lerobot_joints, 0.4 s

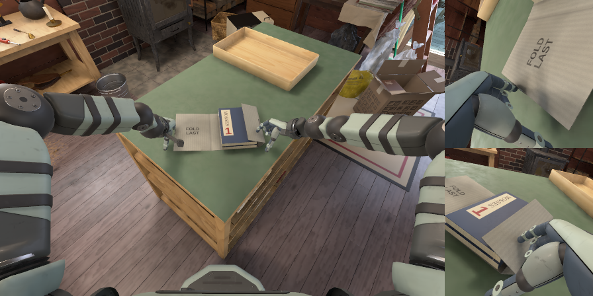R joints 105 37 35 85 -5 -11 -32, 589 -144 878, -13 54 -83, 97 24 1, 56, tips 13 -11 103, 13 79 106, 5 37 63, -8 34 56. L joints 110 22 35 88 30 16 -38, 611 199 856, 4 17 -98, -98 18 -1, 60, tips 13 10 103, 12 -88 104, 5 -37 63, -9 -33 55. Torso joints 735. Base. Head 0 54. Camera 129 0 1458, 58 0 -81, 0 -100 0
{"right_j1.pos": 104.8, "right_j2.pos": 36.9, "right_j3.pos": 35.4, "right_j4.pos": 85.0, "right_j5.pos": -4.7, "right_j6.pos": -10.9, "right_j7.pos": -32.1, "right_grip.pos": 70, "right_thumb_x.pos": 13.1, "right_thumb_y.pos": -10.7, "right_thumb_z.pos": 103.2, "right_index_x.pos": 13.3, "right_index_y.pos": 79.4, "right_index_z.pos": 105.5, "right_middle_x.pos": 5.1, "right_middle_y.pos": 36.8, "right_middle_z.pos": 62.7, "right_ring_x.pos": -8.4, "right_ring_y.pos": 33.8, "right_ring_z.pos": 55.8, "left_j1.pos": 109.9, "left_j2.pos": 22.3, "left_j3.pos": 35.5, "left_j4.pos": 88.3, "left_j5.pos": 29.5, "left_j6.pos": 16.5, "left_j7.pos": -38.1, "left_grip.pos": 75, "left_thumb_x.pos": 12.8, "left_thumb_y.pos": 10.4, "left_thumb_z.pos": 103.3, "left_index_x.pos": 12.4, "left_index_y.pos": -87.9, "left_index_z.pos": 104.2, "left_middle_x.pos": 5.0, "left_middle_y.pos": -36.9, "left_middle_z.pos": 62.6, "left_ring_x.pos": -8.6, "left_ring_y.pos": -33.4, "left_ring_z.pos": 55.5, "t1.pos": 734.8, "forward.pos": 0.0, "left.pos": 0.0, "turn_left.pos": 0.0, "pan.pos": 0.1, "tilt.pos": 54.1}

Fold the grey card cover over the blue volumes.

{"right_j1.pos": 104.7, "right_j2.pos": 36.8, "right_j3.pos": 35.4, "right_j4.pos": 84.9, "right_j5.pos": -4.6, "right_j6.pos": -11.0, "right_j7.pos": -32.1, "right_grip.pos": 70, "right_thumb_x.pos": 13.3, "right_thumb_y.pos": -10.5, "right_thumb_z.pos": 103.3, "right_index_x.pos": 12.2, "right_index_y.pos": 77.8, "right_index_z.pos": 106.6, "right_middle_x.pos": 4.9, "right_middle_y.pos": 37.1, "right_middle_z.pos": 63.4, "right_ring_x.pos": -8.4, "right_ring_y.pos": 33.9, "right_ring_z.pos": 55.8, "left_j1.pos": 108.6, "left_j2.pos": 21.3, "left_j3.pos": 35.6, "left_j4.pos": 87.5, "left_j5.pos": 29.2, "left_j6.pos": 17.0, "left_j7.pos": -37.6, "left_grip.pos": 74, "left_thumb_x.pos": 13.3, "left_thumb_y.pos": 10.2, "left_thumb_z.pos": 103.6, "left_index_x.pos": 13.5, "left_index_y.pos": -89.3, "left_index_z.pos": 103.6, "left_middle_x.pos": 5.1, "left_middle_y.pos": -37.0, "left_middle_z.pos": 63.4, "left_ring_x.pos": -8.6, "left_ring_y.pos": -33.4, "left_ring_z.pos": 56.3, "t1.pos": 734.8, "forward.pos": 0.1, "left.pos": 0.2, "turn_left.pos": 0.0, "pan.pos": 0.1, "tilt.pos": 54.1}
